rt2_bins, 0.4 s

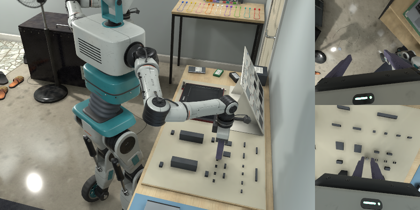R 140 -601 53, 1 0 -100, -86 -51 -1, 25. L 452 382 149, 0 0 -100, -17 -98 0, 128. Base. Camera -753 -1104 1003, 58 57 -58, 71 -70 1

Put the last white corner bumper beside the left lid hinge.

0 128 129 121 128 128 128 205 128 128 128 128 128 128 0 128 128 128
